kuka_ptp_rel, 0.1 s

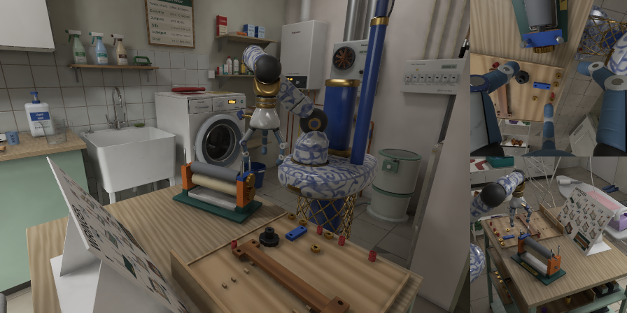R joints 56 46 94 111 -47 81 -105, 438 52 212, -2 -3 -100, -92 39 1, 94, tips 0 -55 146, 47 28 147, -47 27 146. Torso joints 567. Base. Camera 1005 517 444, -66 -69 -30, -72 69 1

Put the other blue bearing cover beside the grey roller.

PTP_REL {A1 -2.66, A2 -1.38, A3 -3.11, A4 0.70, A5 0.48, A6 -3.04, A7 7.79}
GRIP(94.1)
